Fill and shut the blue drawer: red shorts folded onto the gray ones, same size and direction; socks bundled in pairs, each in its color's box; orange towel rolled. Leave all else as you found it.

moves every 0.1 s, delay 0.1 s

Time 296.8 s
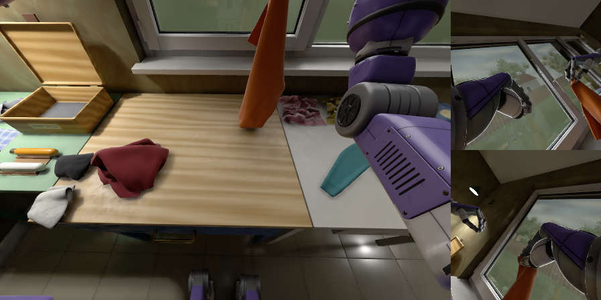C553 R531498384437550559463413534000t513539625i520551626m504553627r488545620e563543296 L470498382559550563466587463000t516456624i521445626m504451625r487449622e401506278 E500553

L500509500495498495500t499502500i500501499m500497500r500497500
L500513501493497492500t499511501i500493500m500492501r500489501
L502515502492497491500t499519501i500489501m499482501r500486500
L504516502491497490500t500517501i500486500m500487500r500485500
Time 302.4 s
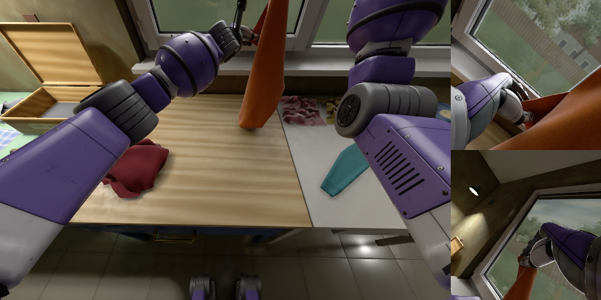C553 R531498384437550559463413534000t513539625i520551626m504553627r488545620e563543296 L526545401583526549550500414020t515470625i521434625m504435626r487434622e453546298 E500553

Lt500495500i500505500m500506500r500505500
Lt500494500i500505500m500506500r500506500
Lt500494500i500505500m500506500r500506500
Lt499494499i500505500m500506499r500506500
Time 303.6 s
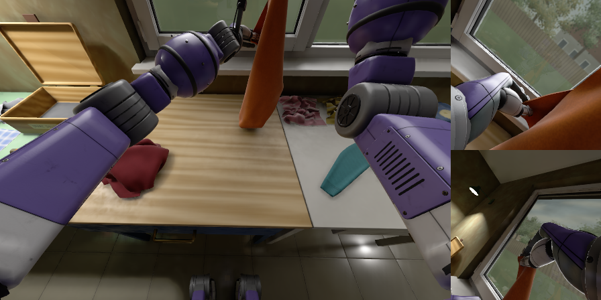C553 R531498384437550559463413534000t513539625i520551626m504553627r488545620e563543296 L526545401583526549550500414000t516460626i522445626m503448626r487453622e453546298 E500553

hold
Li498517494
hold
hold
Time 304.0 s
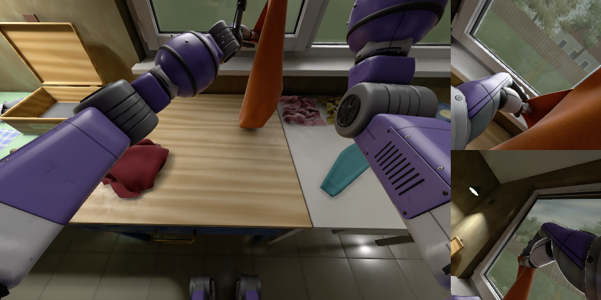C553 R531498384437550559463413534000t513539625i520551626m504553627r488545620e563543296 L526545401583526549550500414000t516458626i521444627m503449626r487453622e453546298 E500553

Li499517493
hold
hold
hold
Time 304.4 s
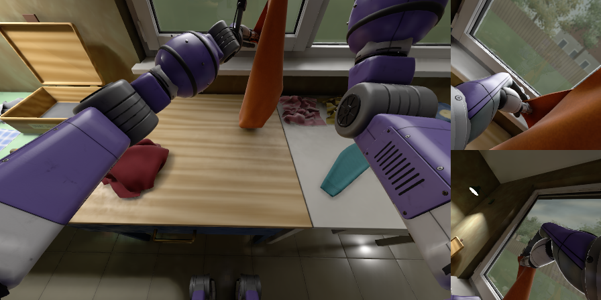C553 R531498384437550559463413534000t513539625i520551626m504553627r488545620e563543296 L526545401583526549550500414000t516458626i522444627m503449626r487453622e453546298 E500553

Lt501472489
hold
hold
hold
hold
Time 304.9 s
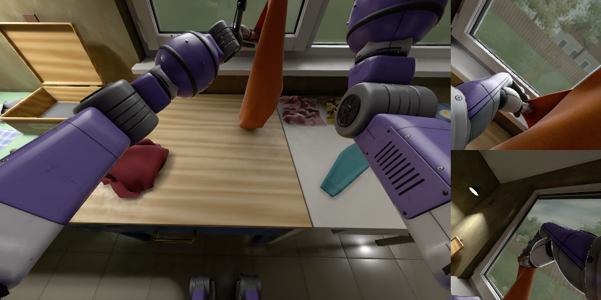C553 R531498384437550559463413534000t513539625i520551626m504553627r488545620e563543296 L526545401583526549550500414000t517458626i523444627m503449626r487453622e453546298 E500553

hold
hold
L493498500499500502500e492495501
R500499501 L486496499499499503500e485493502
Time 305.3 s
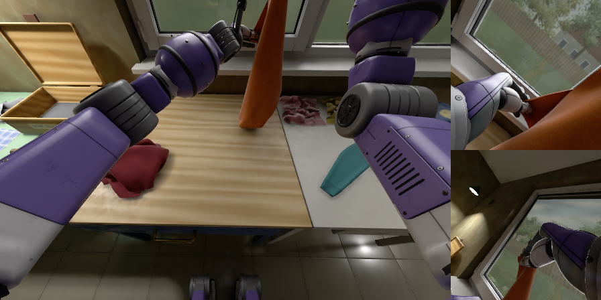C553 R531498384437550559463413534000t513539625i520551626m504553627r488545620e563543296 L525545401583526549550500414000t517458626i523444627m503449626r487453622e453546298 E500553

R499498502 L480494499498499503500
R499497502 L477493499497499504500
R499497501 L476492498497499505500
R499498501e504497500 L477490498497499505500
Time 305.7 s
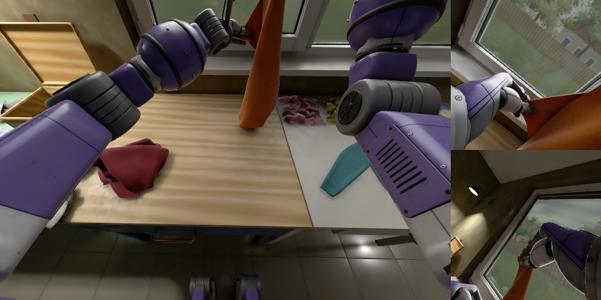C553 R530497385436550559463413534000t513539625i520551626m504553627r488545620e563542296 L516542401581532549552500415000t517458626i523444627m503449626r487453622e446542299 E500553

R500499502e506497499 L477489498497499505500
R501499502e505497499 L479489498497500505500
R500499502 L479488498497500505500
R499500502 L479488498497499505500
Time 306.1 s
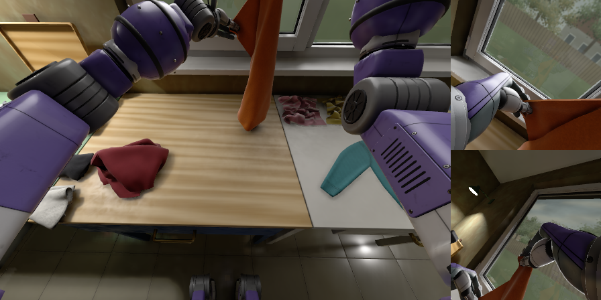C553 R530496386437550559463413534000t513539625i520550626m504553627r488545620e565541296 L506538400578540549553500415000t517458626i523444627m503449626r487453622e438538298 E500553

R499500502 L479487497498499505500
R499500502 L480486496499500505500
L479484495499500505500e483485496
R499499502 L480483493498500505500
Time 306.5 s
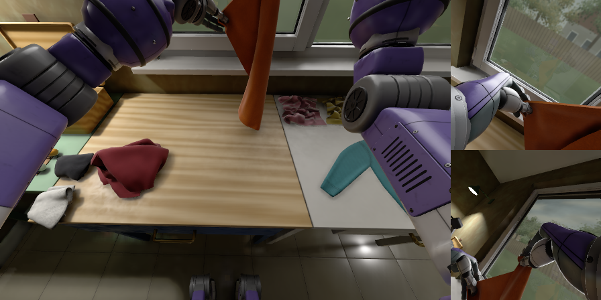C553 R530497387436550559463413534000t513539625i520550626m504553627r488545620e565540296 L497532399574547548554502416000t517457626i523444627m503449626r487453622e432533297 E500553

R500499502 L481482492498499505500
R500499502 L482481493499499505500
R500501502 L484482494499500505500
R499500502 L486480494499500505500
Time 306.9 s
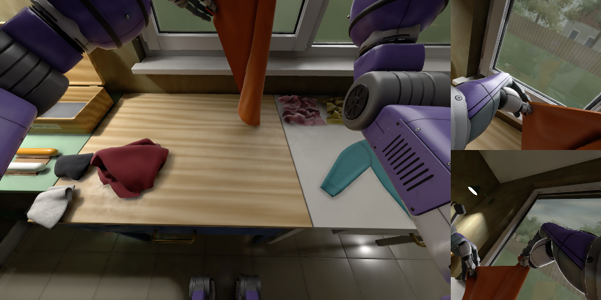C553 R530496388436550559463413534000t513539625i520551626m504553627r488545620e564539296 L489525396569554548554505416000t517457626i523444627m503449626r487453622e426527296 E500553

R499500502 L488480495498500505500
R500500502 L489479495498500504500
R500500502 L490478496499500504500
R500500502 L491478496499500504500
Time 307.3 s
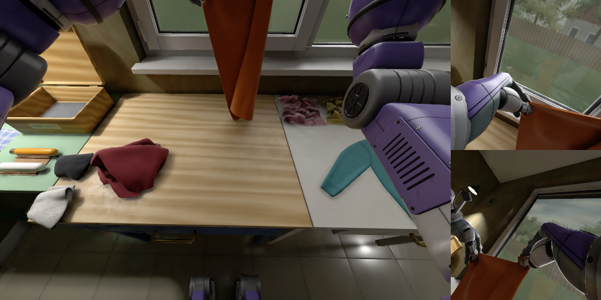C553 R529497389436550559463414534000t513539625i520551626m504553627r488545620e564538297 L484516393566559547554506416000t517457626i523444627m503449626r487453622e424521295 E500553

R499501502 L492476496499500504500
R500501502 L492475496499500504500
R500502502e501499500 L493474497499500504500e505479497
R500502502e499499500 L494475497499500504500
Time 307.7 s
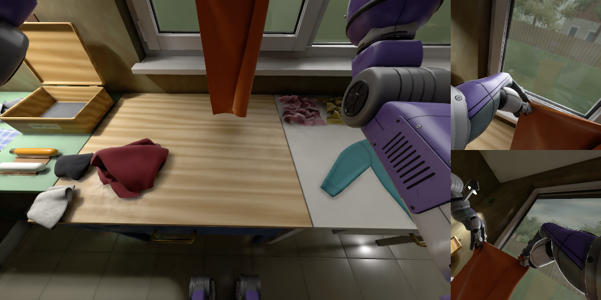C553 R529497389436550559463413534000t513539625i520551626m504553627r488545620e563538297 L480506392562564546553508416000t517457626i523443627m503449626r487453622e425515294 E500553

R500501502e499500499 L496479498499500503500
R500501501e499500500 L498485499499500502500
R501501501 L499492499
L499497499
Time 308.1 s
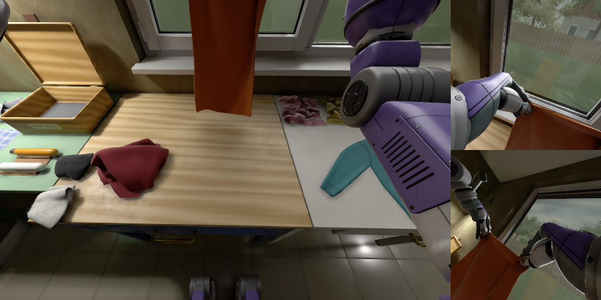C553 R529498390436550559463413534000t513539625i520551626m504553627r488545620e563538297 L479498391559567545553509416000t517457626i523443627m503449626r487453622e428508293 E500553

hold
hold
hold
hold
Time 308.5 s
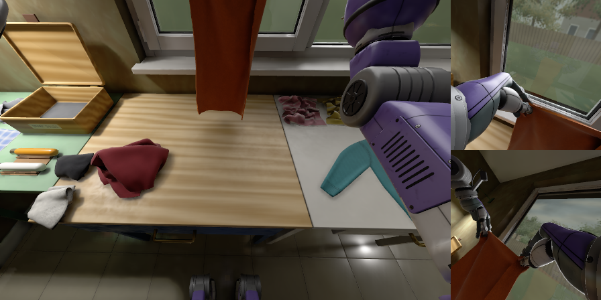C553 R529498390436550559463413534000t513539625i520551626m504553627r488545620e563537297 L479498391559567545553509416000t517457626i523443627m503449626r487453622e428507293 E500553

hold
hold
hold
hold
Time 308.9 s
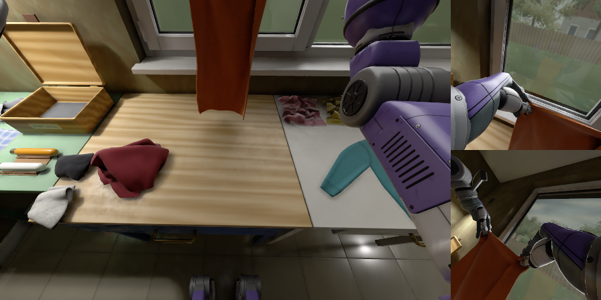C553 R529498390436550559463413534000t513539625i520551626m504553627r488545620e563537297 L479498391559567545553509416000t517457626i523443627m503449626r487453622e428507293 E500553

hold
hold
hold
hold
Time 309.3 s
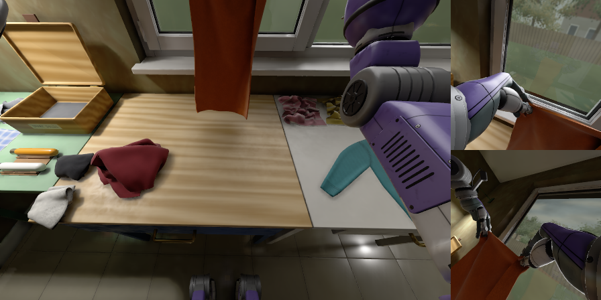C553 R529498390436550559463413534000t513539625i520551626m504553627r488545620e563537297 L479498391559567545553509416000t517457626i523443627m503449626r487453622e428507293 E500553

hold
hold
hold
hold
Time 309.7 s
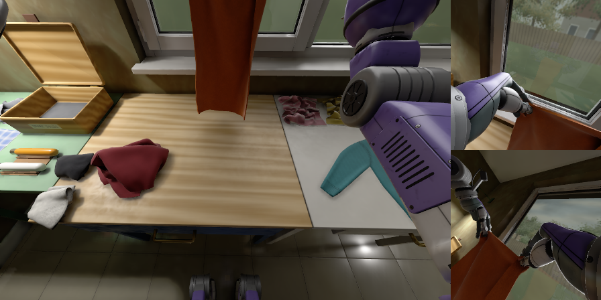C553 R529498390436550559463413534000t513539625i520551626m504553627r488545620e563537297 L479498391559567545553509416000t517457626i523443627m503449626r487453622e428507293 E500553

hold
hold
hold
hold
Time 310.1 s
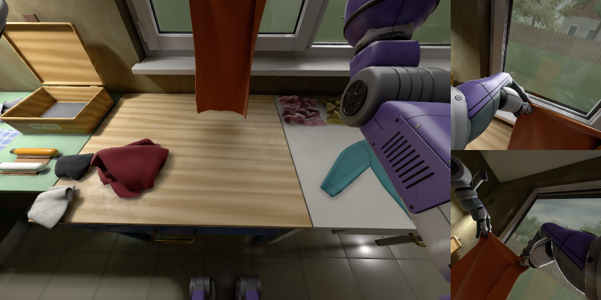C553 R529498390436550559463413534000t513539625i520551626m504553627r488545620e563537297 L479498391559567545553509416000t517457626i523443627m503449626r487453622e428507293 E500553

hold
hold
hold
hold
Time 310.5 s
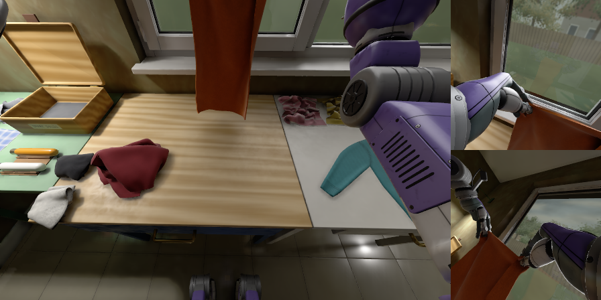C553 R529498390436550559463413534000t513539625i520551626m504553627r488545620e563537297 L479498391559567545553509416000t517457626i523443627m503449626r487453622e428507293 E500553

hold
hold
hold
hold
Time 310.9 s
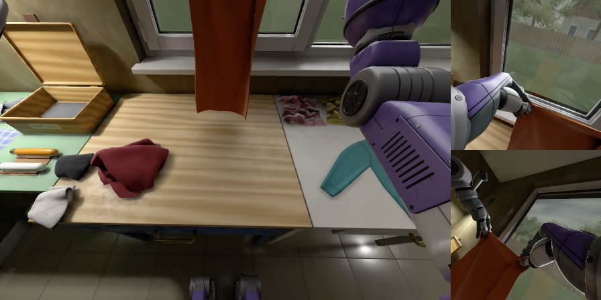C553 R529498390436550559463413534000t513539625i520551626m504553627r488545620e563537297 L479498391559567545553509416000t517457626i523443627m503449626r487453622e428507293 E500553

hold
hold
hold
hold
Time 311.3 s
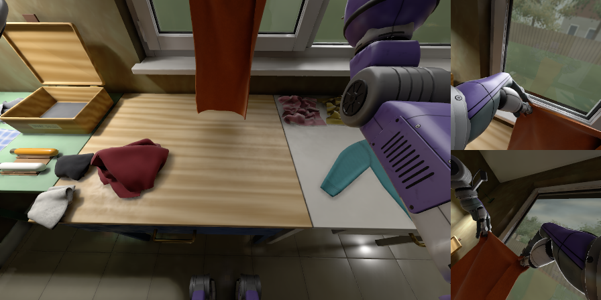C553 R529498390436550559463413534000t513539625i520551626m504553627r488545620e563537297 L479498391559567545553509416000t517457626i523443627m503449626r487453622e428507293 E500553

R501500493500499499500 L500500493500501500500
R501500485499498499500 L500500484500502500500
R502500478499497499500 L500500477500504500500
R502500474499496499500 L500499472500505500500
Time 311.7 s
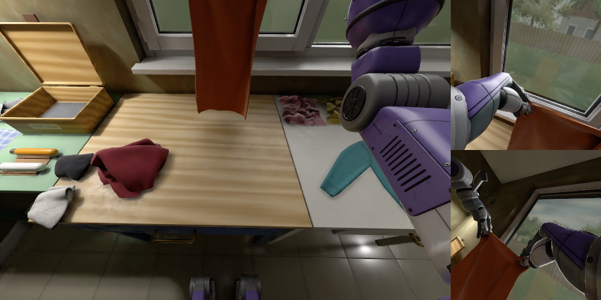C553 R529498386436551557462414534000t513539625i520551626m504553627r488545620e564540296 L479498386560567544551510415000t517457626i523443627m503449626r487453622e425508292 E500553

R502500472499496498500 L500500469500505500500
R502500472498496498500 L501500469500506500500
R501500472498496498500 L501500470500506500500
R502500472499496498500 L501500470500506499500
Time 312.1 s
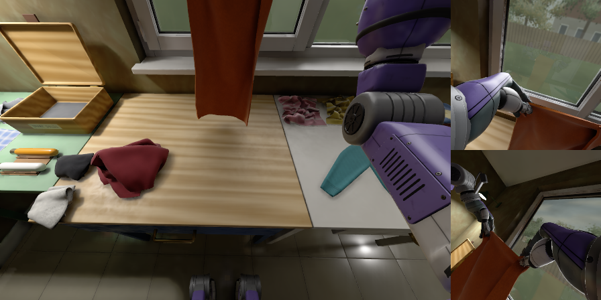C553 R529498374434554553458416533000t513539625i520551626m504553627r488545620e568546294 L479498373563567539544510411000t517457626i523443627m503449626r487453622e416511289 E500553

R502500471499495499500 L501500470499506499500e481503489
R502500471498495499500 L501500469499506500500e483500489
R502500471498495498500 L501499469500505500500e484500489
R501500471498495498500 L501500470500505500500
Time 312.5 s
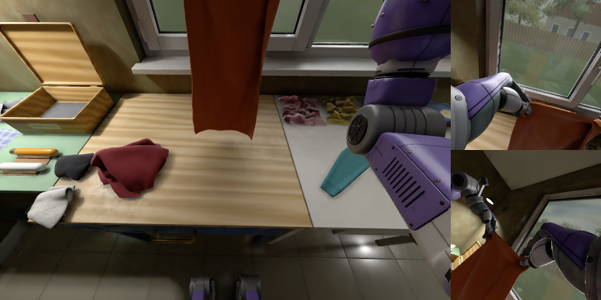C553 R530498362432556548454417532000t513539625i520551626m504553627r488545620e571551292 L480498360566567534537510408000t517457626i523443627m503449626r487453622e408511284 E500553

R501500470499495498500 L501500469499506500500
R502501469499494498500 L501502467499506500500
R502501465499493498500 L501501464500505500500
R502502462498493498500 L502502462500504500500
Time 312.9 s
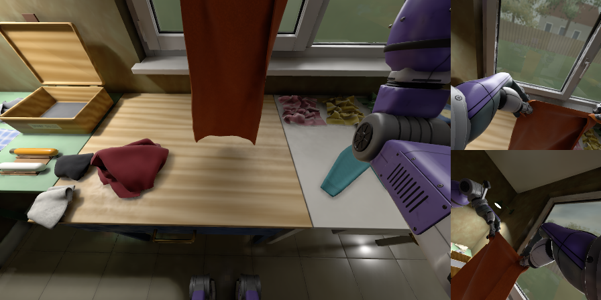C553 R530498348430558542450419529000t513539625i520551626m504553627r488545620e575554289 L480498346568567529531510405000t517457626i523443627m503449626r487453622e401513280 E500553

R502504462498493498500 L502503462499505500500
R503505462499493498500 L501505462499505500500e484500484
R502506464499493498500 L501505464499505500500
R502506466498492498500 L501506466500505500500
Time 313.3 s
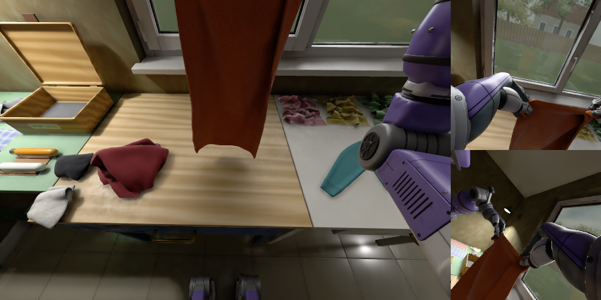C553 R531499332428561535445420525000t513539625i520551626m504553627r488545620e579558286 L481500330570567525525510404000t517457626i523443627m503449626r487453622e395514274 E500553

R502507472498492497500 L501507473500505500500
R501509478499493497500 L501508479499505500500
R500510486499494498500 L501510487499504500500
R500513493499495499500 L500513494500503500500
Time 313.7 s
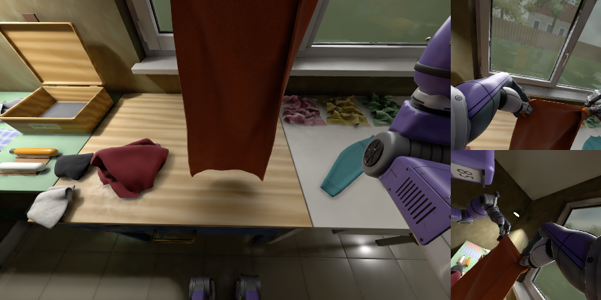C553 R531503321427563527440423521000t513539625i520551626m504552627r488545620e582560284 L481503319572567520518510402000t517457626i523443627m503449626r487453622e390515270 E500553

R500520499 L500520500
R500528503 L500528503
R500531506 L500531505
R500531507 L500531507
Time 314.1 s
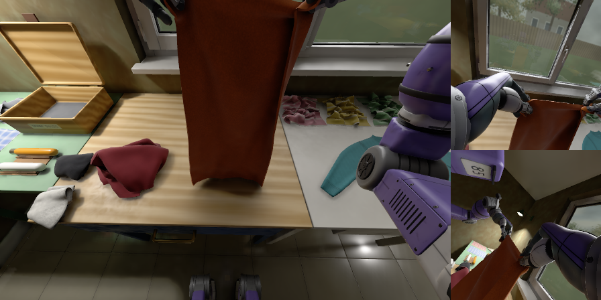C553 R531513320427564524439423520000t513539625i520551626m504552626r488545620e581567280 L481513319572567519516510402000t517457626i523443627m503449626r487453622e388520267 E500553

R499529508500501499500 L499529508500498500500
R499526510500503499500 L499526509500497500500e497510497
R500524512500503500500 L499523512500496500500e500507500
R500524514499503500500 L499524514500495500500e501509502
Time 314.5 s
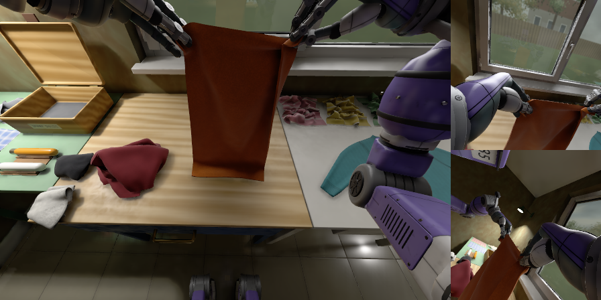C553 R531525324428564526439423521000t513539625i520551626m504552626r488545620e580576275 L481525322571567521519510402000t517457626i523443627m503449626r487453622e386526266 E500553

R499522517499504500500 L500523517500496500500e502511504
R499521519500504500500 L499521519501496500500e504510505
R499521521501504499500 L499521521501495500500
R499521523500504499500 L499520523500495500500
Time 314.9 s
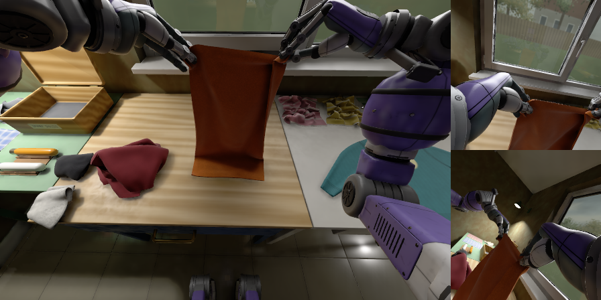C553 R531535332429564529441423525000t513539625i520551626m504552627r488545620e577580272 L481535330570567526526511404000t517457626i523443627m503449626r487453622e387530267 E500553

R499519526500504500500 L499519525500496500500
R498517527500503500500e489501504 L499518527501496500500
R498516529500504500500 L498517530501495501500
R498515530500504500500 L498515530501496500500
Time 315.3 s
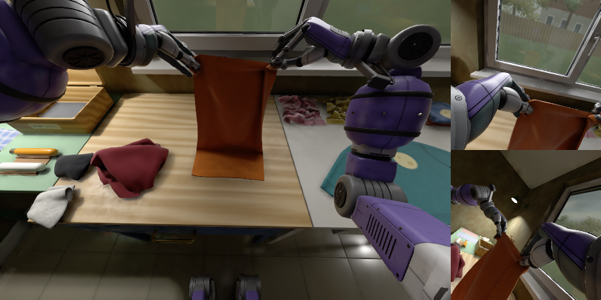C553 R530543344431564532442423528000t513539625i520551626m504552627r488545620e573582272 L481543342568567531532511406000t517457626i523443627m503449626r487453622e390535271 E500553

R499512525500503499500 L499512524500497500500
R500508519 L499508518500497500500
R500503509501502500500 L499503510
hold
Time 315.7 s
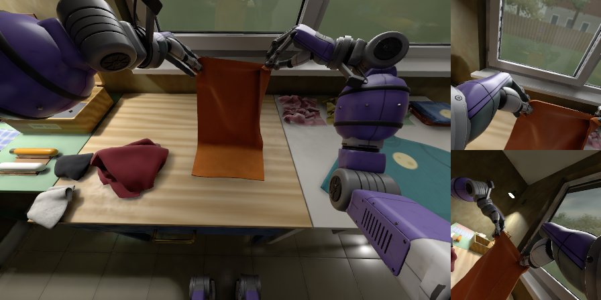C553 R530548354432565535442424530000t513539625i520550626m504553627r488545620e571580275 L480548352566567533536511407000t517457626i523443627m503449626r487453622e394538275 E500553

R500500500
hold
hold
hold
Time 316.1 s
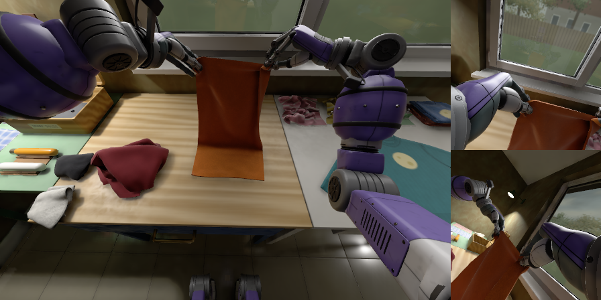C553 R530548354432564536443423530000t513539625i520550626m504553627r488545620e570580275 L480548352566567534536511407000t517457626i523443627m503449626r487453622e394539276 E500553

hold
L499499499
hold
hold
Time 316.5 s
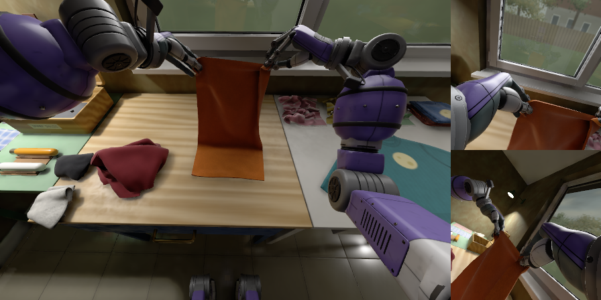C553 R530548354432564536443423530000t513539625i520550626m504553627r488545620e570580275 L480548352566567534536511407000t517457626i523443627m503449626r487453622e394539275 E500553

hold
hold
hold
hold
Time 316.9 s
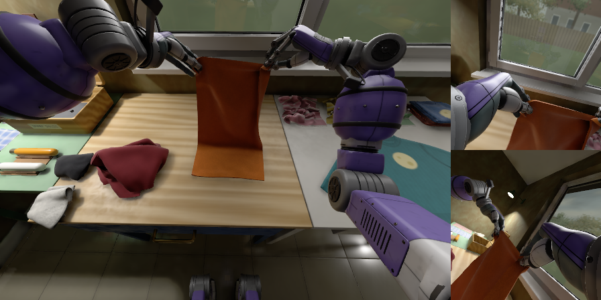C553 R530548354432564536443423530000t513539625i520550626m504553627r488545620e570580275 L480547352566567534536511407000t517457626i523443627m503449626r487453622e394538275 E500553

hold
hold
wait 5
R500506506500501500500 L499506507501499500500
R499512513500503500500 L499512514501497501500e504503504
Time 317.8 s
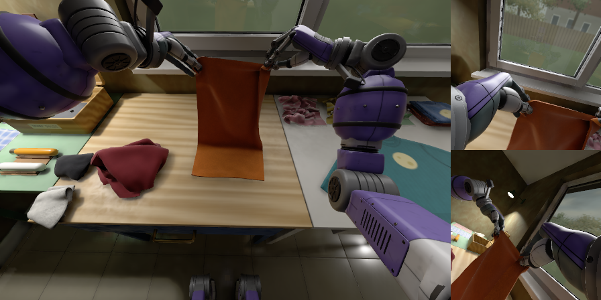C553 R530548354432564536443423530000t513539625i520550626m504553627r488545620e570580275 L480547352566567534536511407000t517457626i523443627m503449626r487453622e394538275 E500553

R498518519499505500500 L499518519501496501500
R498521522500507500500 L498520522502495501500
R498522523500507500500 L498523523501495501500
R498522523500507500500 L498522523501495501500
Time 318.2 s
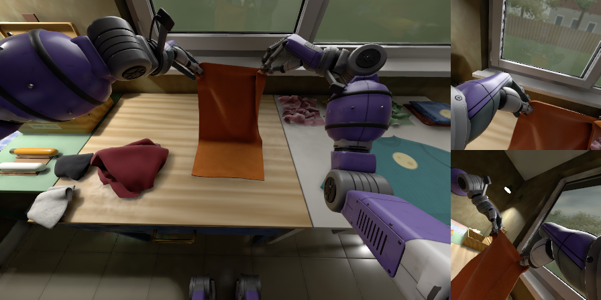C553 R529555362435564540445423534000t513539625i520550626m504553627r488545620e568581276 L479555360563567538541513410000t517457626i523443627m503449626r487453622e397542278 E500553

R498521523500507499500 L498521522502495501500
R498520521500507499500e495501501 L498520521502495501500
R498519521501507500500e499500500 L498520521502495501500
R498520520500507500500e497500500 L498519521502495501500
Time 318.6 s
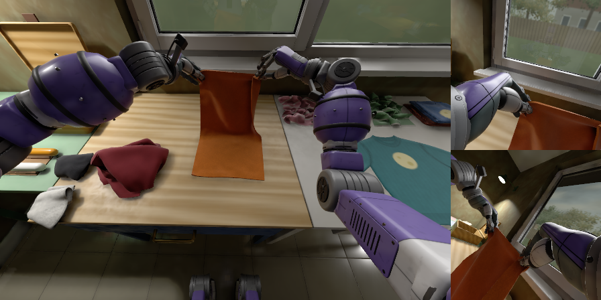C553 R528564372439565546449424539000t513539625i520550626m504553627r488545620e565581277 L479564370559567544547516413000t517457626i523443627m503449626r487453622e403547281 E500553

R498519520500508500500e494500502 L498518520502495501500
R497518519500508500500e496499502 L498519519502495501500
R498516518500507499500e500498502 L498517518502496502500
R499516517500506499500e501496503 L498516517503498504500
